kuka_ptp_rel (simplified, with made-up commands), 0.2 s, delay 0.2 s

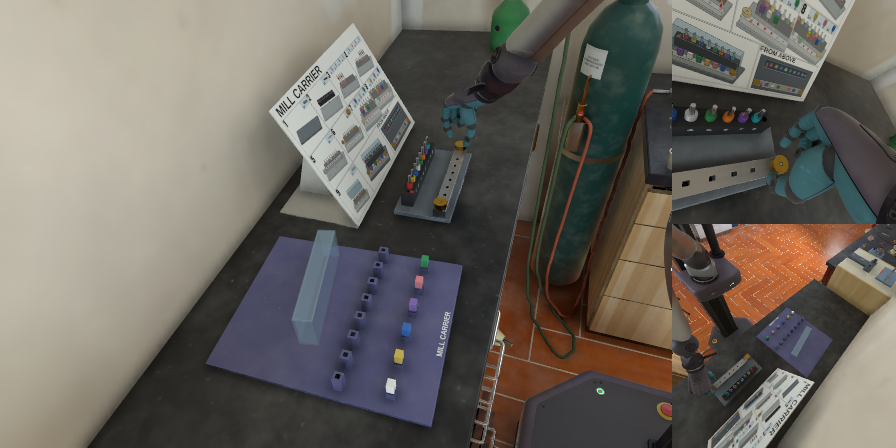R joints 39 42 4 102 40 -2 -43, 524 -304 76, 0 0 -100, 83 -55 0, 22, tips 15 21 124, 15 73 126, 6 43 74, -10 40 66, -22 39 60. Torso joints 748. Base. Camera 339 593 673, 38 -63 -68, -90 -41 -13

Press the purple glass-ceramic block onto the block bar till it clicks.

PTP_REL {A1 -1.99, A2 -3.46, A3 -0.96, A4 2.36, A5 -0.03, A6 1.48, A7 0.05}
GRIP(15.8)
SET_thumb({thumb_x -0.2, thumb_y 3.9, thumb_z 0.0})
SET_index({index_x 0.1, index_y -4.7, index_z 0.0})
